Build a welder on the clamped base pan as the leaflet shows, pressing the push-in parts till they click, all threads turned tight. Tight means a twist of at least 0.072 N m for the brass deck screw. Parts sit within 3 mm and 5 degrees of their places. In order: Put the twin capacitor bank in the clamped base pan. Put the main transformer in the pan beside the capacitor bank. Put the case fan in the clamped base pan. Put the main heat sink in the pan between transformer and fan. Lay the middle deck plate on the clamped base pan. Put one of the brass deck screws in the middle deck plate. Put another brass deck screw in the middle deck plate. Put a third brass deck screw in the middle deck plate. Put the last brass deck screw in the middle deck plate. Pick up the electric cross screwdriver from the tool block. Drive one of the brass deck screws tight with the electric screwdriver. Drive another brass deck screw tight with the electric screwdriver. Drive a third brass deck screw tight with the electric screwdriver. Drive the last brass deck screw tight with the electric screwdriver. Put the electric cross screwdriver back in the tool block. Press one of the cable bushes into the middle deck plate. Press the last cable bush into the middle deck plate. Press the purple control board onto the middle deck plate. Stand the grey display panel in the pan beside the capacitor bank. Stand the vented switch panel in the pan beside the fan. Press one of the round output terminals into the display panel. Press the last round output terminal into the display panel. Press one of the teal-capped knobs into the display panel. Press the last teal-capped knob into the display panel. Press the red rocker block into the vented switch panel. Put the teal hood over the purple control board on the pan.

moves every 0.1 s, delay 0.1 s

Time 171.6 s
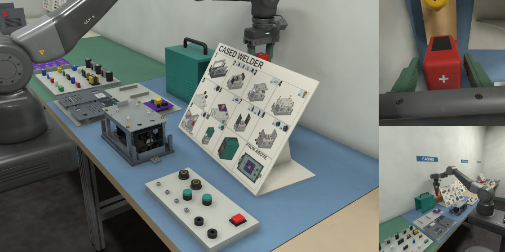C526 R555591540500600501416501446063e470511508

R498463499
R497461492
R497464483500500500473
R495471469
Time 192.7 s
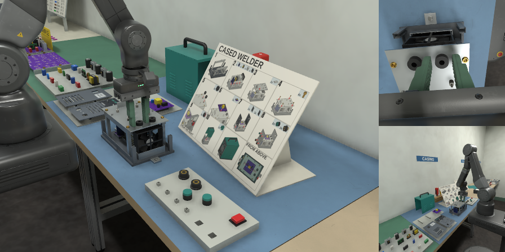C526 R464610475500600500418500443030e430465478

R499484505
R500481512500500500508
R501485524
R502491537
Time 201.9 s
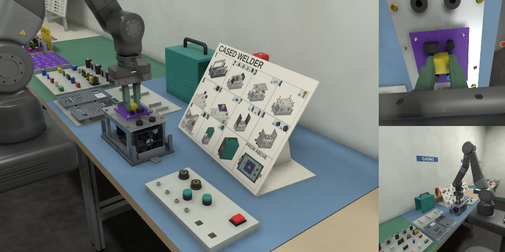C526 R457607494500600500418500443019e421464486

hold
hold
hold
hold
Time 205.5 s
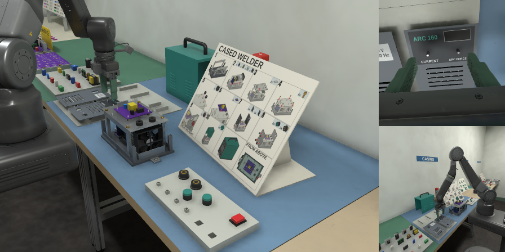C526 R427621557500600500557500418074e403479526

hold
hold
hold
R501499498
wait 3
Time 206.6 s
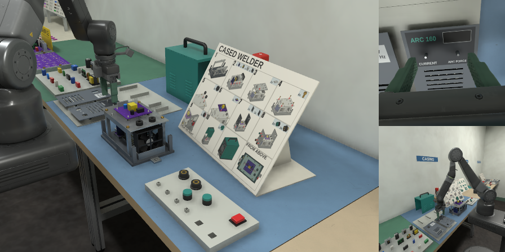C526 R427625557500600500557500418074e404480528

R500514499
R499509499
R500504498
hold
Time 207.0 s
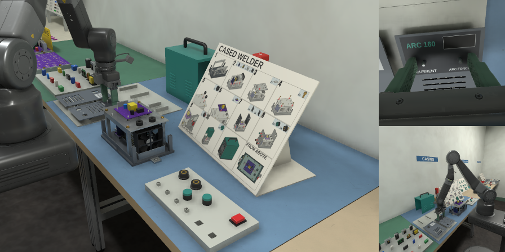C526 R427630556500600500557500418074e404485532

R500499499
R500499499500500500460
R500499499500500500460
R500499499500500500460
R500499499500500500460
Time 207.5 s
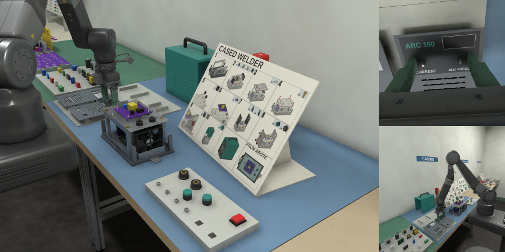C526 R427630556500600500557499418070e404485533

R500499499500500500490
R500499499500500500490
R500499499500500500490
R500495499
R500489499
R500482498500502498500
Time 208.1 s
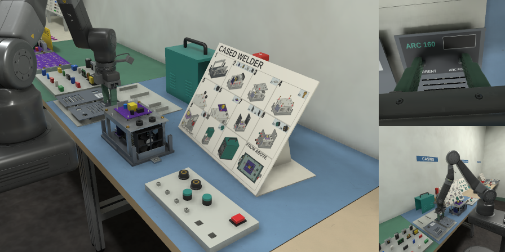C526 R427630557501600500557499418057e404484532

R502477495499504496500
R503476493499506492500
R505478492498508488500
R505479491497510486500
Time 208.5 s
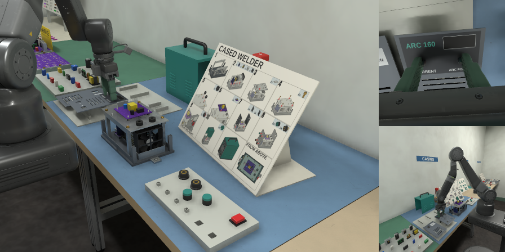C526 R428621555507600498552495415057e401478526

R506479490497511485500
R506480490498511485500
R506480490498511485500
R506479490498511486500
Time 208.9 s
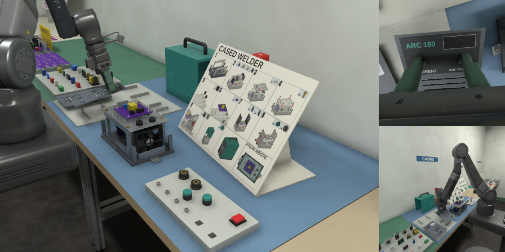C526 R430612552528596492536481409057e395474521

R506478489497511486500
R505478490497511485500
R505478490498510485500
R505478490498510485500
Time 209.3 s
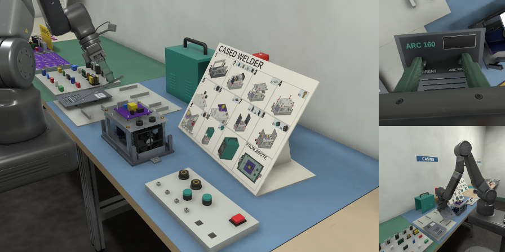C526 R433603547546587482515472405057e391472518

R506479489497511485500
R505479489497511485500
R505478489497511485500
R504477489497511485500
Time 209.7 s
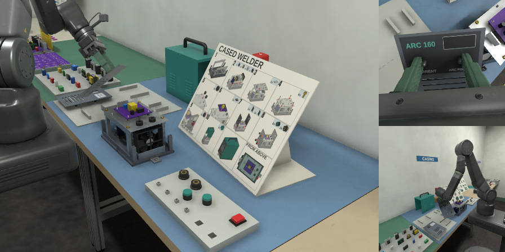C526 R435594543561574470493467406057e388472518

R504478489497511485500
R504478489497510485500
R504478488497510485500
R503478488498511485500
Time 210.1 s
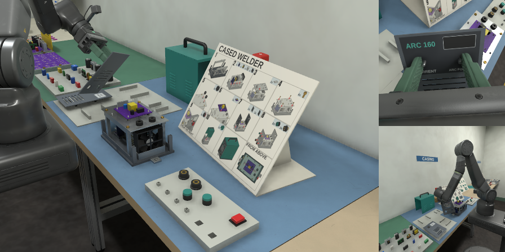C526 R437585539570557457471467410057e386473520

R503479488498511485500
R504482486497511486500
R505486484497511486500
R505490481497510485500
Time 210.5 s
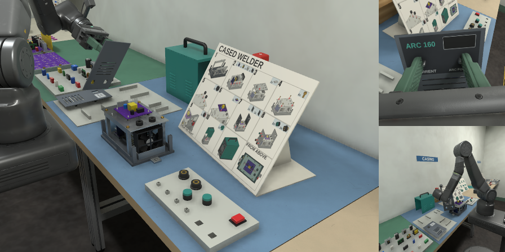C526 R438576534572539443450473418057e385474522

R505494479497510485500
R506496478497511485500
R506496477497511485500
R505497477498511485500
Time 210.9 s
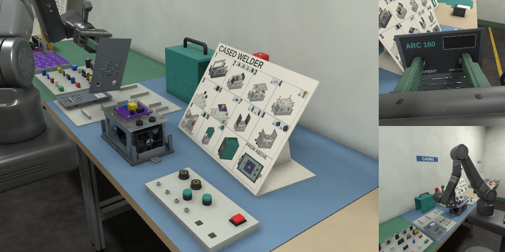C526 R440573526569521430433483428057e388479528

R505498478498510486500
R504505481498509488500
R503513485498507490500
R502521491499504494500
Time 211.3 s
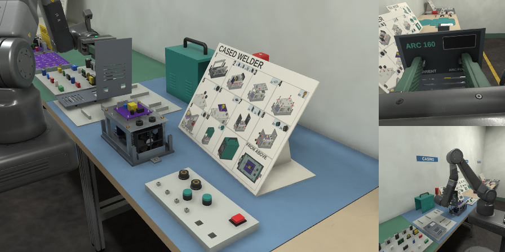C526 R442573517560505420420496440057e393485535

R501525495500502497500
R500521497500501499500
R500514498
R500506498
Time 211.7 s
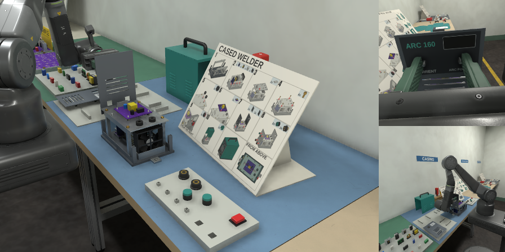C526 R443583514557500418418500443057e395495544

hold
hold
hold
R499501499
R500504499
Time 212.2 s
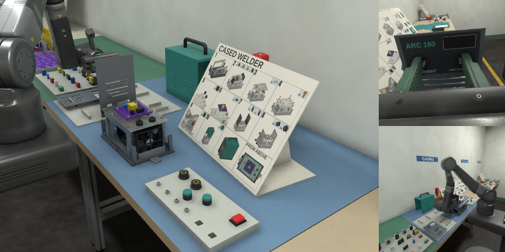C526 R443585514557500418418500443057e395496545

R500506499
R500508499
R500509499
R500509499
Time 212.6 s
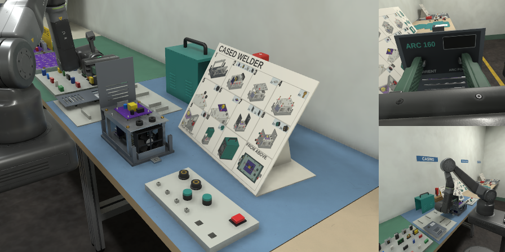C526 R443588514557500418418500443057e395499547

R500509499
R500509499500501500500
R500509499
R500509499
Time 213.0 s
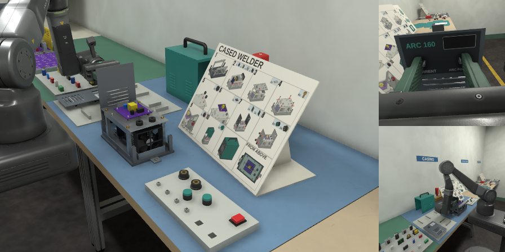C526 R443592514556500417417500444057e396503549

R500509498
R500509498
R500509499
R500509499
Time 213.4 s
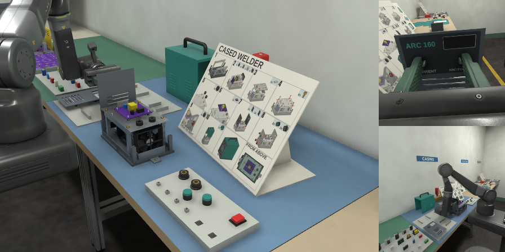C526 R443596514556500417417500444057e396507552

R500507499
R500505499
hold
hold
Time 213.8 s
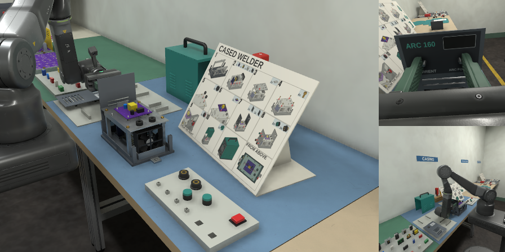C526 R443600514556500417417500444057e396510554

R500499499
hold
hold
hold
R500500499500500500515
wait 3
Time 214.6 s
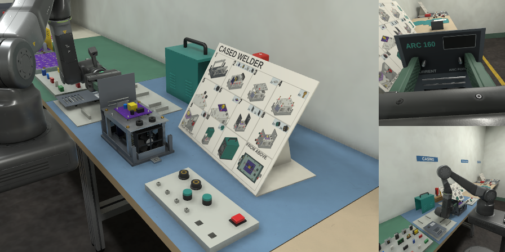C526 R443600514556500417417500444072e396510554

hold
R497499502
R493500507
R489501513501501500500
R487502519503503500510
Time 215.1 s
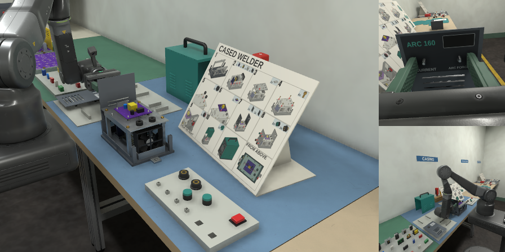C526 R441600516556500417417499444072e395510554

R487503521506507499500
R489504520508511498500
R491506519510513498500
R491507518511514498500
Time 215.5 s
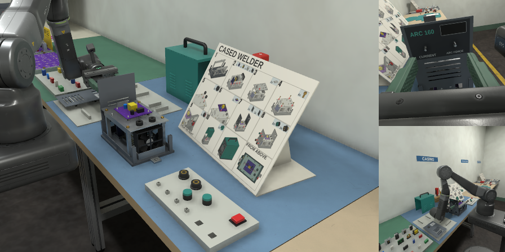C526 R436601525548506412412505452076e393511554

R491507518512514498500
R491508519512514498500
R491508519512515498500
R491507519512515498500
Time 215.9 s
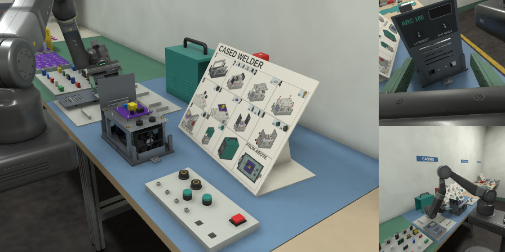C526 R432605534529520406405514473082e397510554

R492507520512514498500
R491507520512514498500
R491508520512515498500
R491507520512515498500
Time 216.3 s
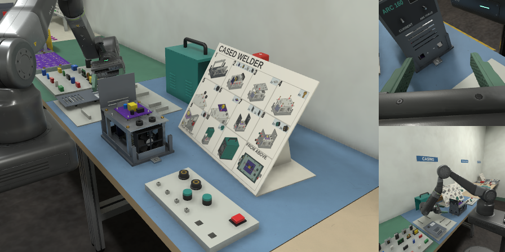C526 R429608543510536407402520498082e401509553

R491507521512515498500
R491507521512514498500
R492507522512514498500
R492507522512515498500
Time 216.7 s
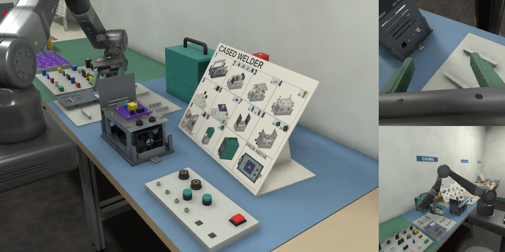C526 R425612553491552415405521523082e404508552

R492507522512515498500
R492507522512515498500
R492507522512514498500
R492507522512514498500
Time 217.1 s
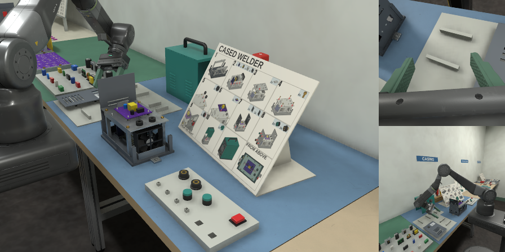C526 R422615563476566429414519547082e407507550

R492506523512515498500
R493506524512515498500
R493506524512514498500
R493506523512514498500
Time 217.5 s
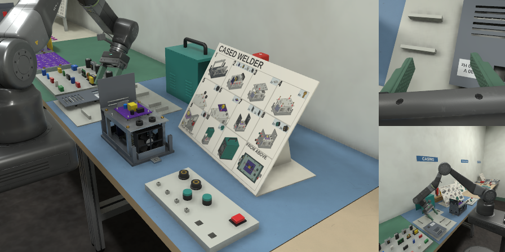C526 R419618574465578448426511567082e409504548

R492508519511513498500
R492511514509511498500
R492512507506507499500
R494510501503503500500
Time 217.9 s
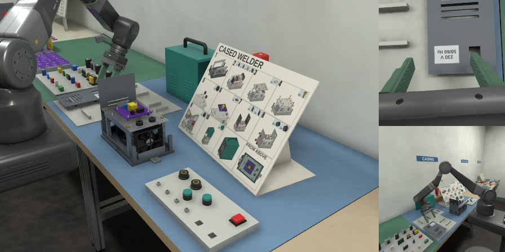C526 R415622582459586468441502581082e410502546

R496506499
hold
hold
R500499498
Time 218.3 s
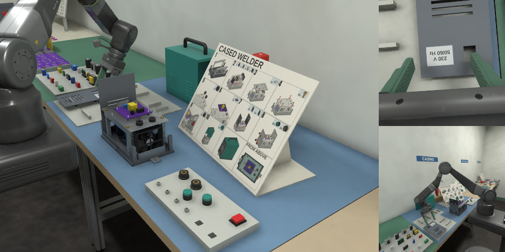C526 R414625583459586471443500582082e409503547

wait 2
R498503498
R497507496501501499500
R495510495
R494510495500500500500
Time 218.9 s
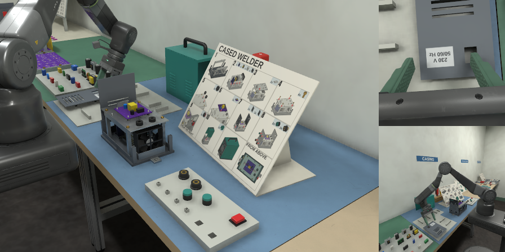C526 R413627583459587472443500582082e409503547

R495509496
R497507496
R498503497
hold
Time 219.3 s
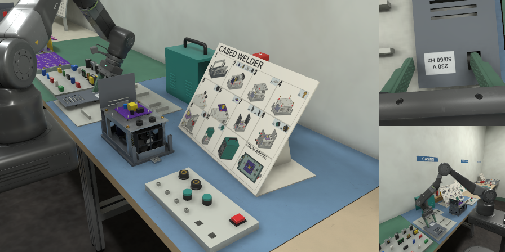C526 R411631581459587472443500582082e408505549

hold
R500499499500500500460
R500499499500500500460
R500499499501500500460
hold
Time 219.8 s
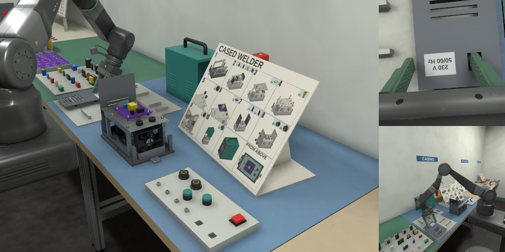C526 R411631581459587472443500582076e408505549

R500499499500500500490
R500499499500500500490
R500496499500500500490
R500492499
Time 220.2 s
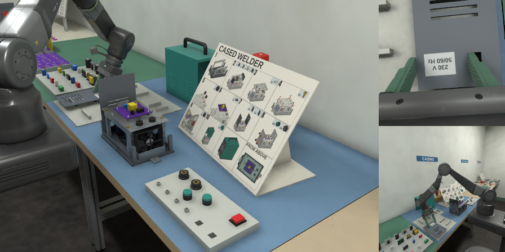C526 R411631581459587472444500583073e408505549

R501483496502499500500
R504474492504497500500
R509465486507495499500
R514461479510492498500
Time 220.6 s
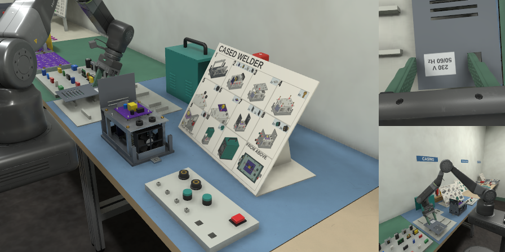C526 R412623579461588474441497581073e408499545

R517458474513490498500
R518457473515490498500
R518457472515489498500
R518457472515489498500
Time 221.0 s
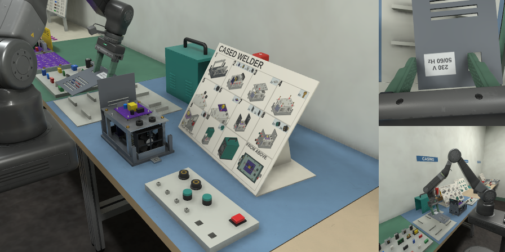C526 R420606568467594488430484569073e408481528

R518457472515489498500
R518457472515489498500
R518456472514489497500
R518456472514489497500
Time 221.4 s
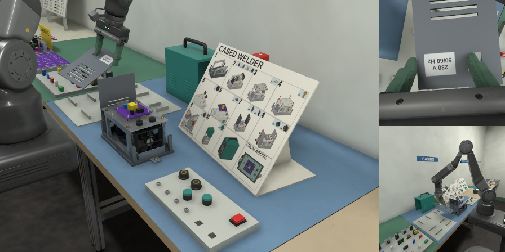C526 R427587557471596505419473551073e406466504

R518457472515489498500
R518457472515489498500
R518456472515489498500
R517456472515489498500
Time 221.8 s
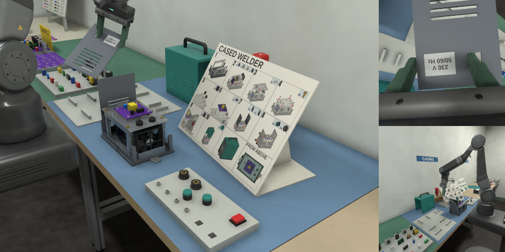C526 R435569545474594522410468530073e400457481

R517457473515489497500
R517458473515489497500
R519466470515489498500
R521479467515489498500
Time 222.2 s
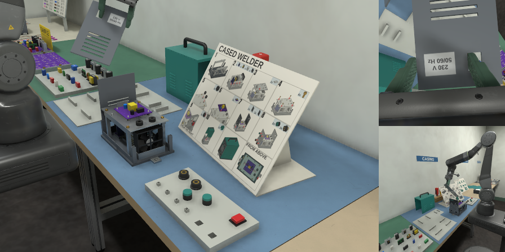C526 R443550532473588539406467507073e392455464

R523494464515489497500
R524507461514489497500
R525514459514489498500
R526516458515489498500
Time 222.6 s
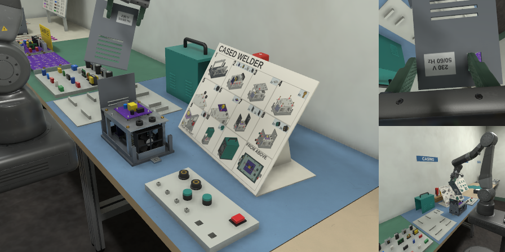C526 R452549516469579553405473485073e392455462

R526517458515489497500
R525517458515489497500
R524517457515489497500
R524517457515489498500
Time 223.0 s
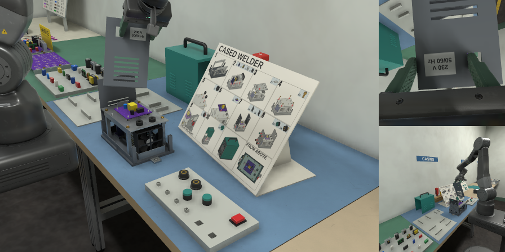C526 R464557498462567564408483464073e410457463

R524517458514489498500
R523519460513489497500
R518524467512491497500
R512532477508493499500
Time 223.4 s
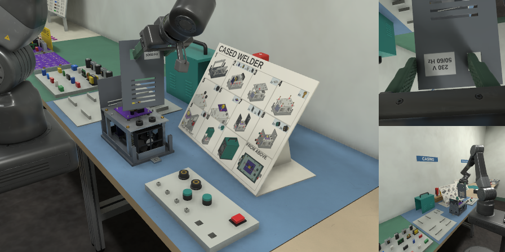C526 R474565479454554571415496448073e434465456

R506537487504496500500
R502537496
R499530500500500499500
R498520501
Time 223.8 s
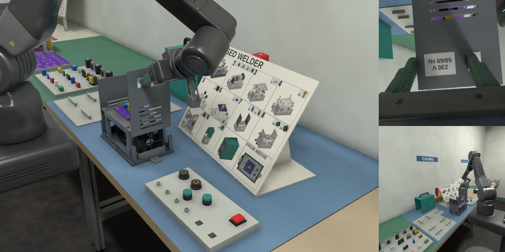C526 R477580474451550572417500443073e451475452

R498510500
R499503500
hold
hold
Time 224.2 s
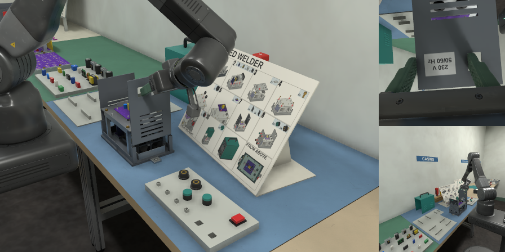C526 R477585474451550571417500444073e454478451

hold
hold
R498499501
R498499502
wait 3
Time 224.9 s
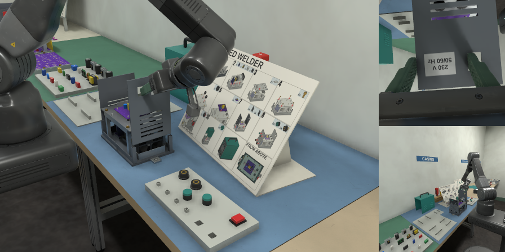C526 R477585475451550571417500444073e454478452

R498501500
R498504500
R498507501
R499509501
R499510501
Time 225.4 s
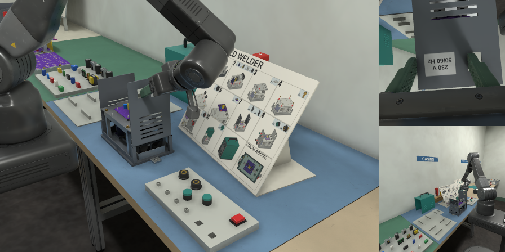C526 R476586475451550572417500444073e456479451

R499511500
R498510500
R498510501
R499510501
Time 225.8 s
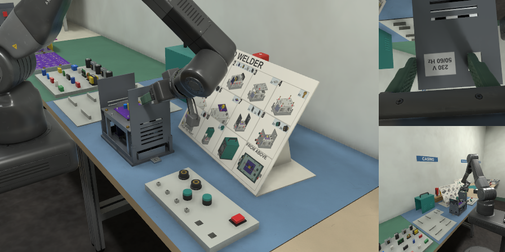C526 R476591475451550572417500443073e459482451

R499510501500500501500
R498510500
R498510500
R499508500
